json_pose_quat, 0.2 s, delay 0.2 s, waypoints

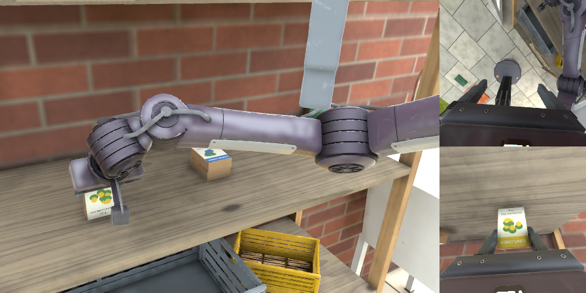R 738 -287 63, 50 -50 -70, 70 71 0, 61. L 371 -66 373, 0 0 -100, 0 -100 0, 110. Camera 371 262 450, 22 -88 -43, -96 -26 4
{"right": {"position": [0.738, -0.287, 0.063], "rotation": [0.355, 0.352, 0.854, -0.146], "gripper": 0.061}, "left": {"position": [0.371, -0.066, 0.373], "rotation": [0.001, -1.000, 0.000, 0.001], "gripper": 0.110}}

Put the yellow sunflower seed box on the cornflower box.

{"right": {"position": [0.738, -0.287, 0.073], "rotation": [0.359, 0.387, 0.839, -0.135], "gripper": 0.057}, "left": {"position": [0.371, -0.065, 0.373], "rotation": [0.001, -1.000, 0.000, 0.000]}}
